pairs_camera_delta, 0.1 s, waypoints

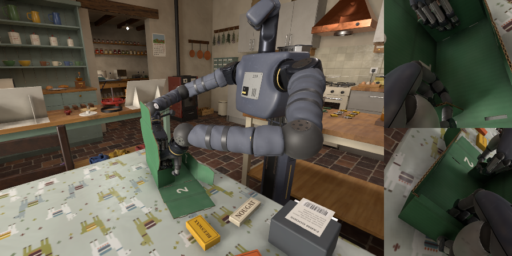R -140 117 939, 1 95 30, 42 27 -87, 15, tips 16 35 122, 21 65 125, 4 65 125, -13 65 121, -28 62 109. L -76 178 746, 2 95 32, 66 23 -71, 0, tips 15 -35 107, 20 -49 107, 7 -45 60, -10 -43 54, -22 -41 51. Base. Camera 433, -1 -95 -30

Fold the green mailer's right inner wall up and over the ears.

R: position x=-2 y=+2 z=+0 rotation rx=+0.2 ry=+0.0 rz=+0.3 grip=-15 thumb thumb_x=+3 thumb_y=+26 thumb_z=-11 index index_x=+0 index_y=-18 index_z=-5 middle middle_x=+0 middle_y=-10 middle_z=-3 ring ring_x=+0 ring_y=-3 ring_z=-1 little little_x=+0 little_y=-1 little_z=+0 | L: position x=+2 y=+12 z=+1 rotation rx=+1.0 ry=+0.5 rz=-1.9 thumb thumb_x=+4 thumb_y=-15 thumb_z=-9 index index_x=+3 index_y=+12 index_z=-10 middle middle_x=+0 middle_y=+0 middle_z=+3 ring ring_x=-1 ring_y=+0 ring_z=+2 little little_x=+1 little_y=+1 little_z=+1 | base forward=+0 left=+0 turn_left=+0.0
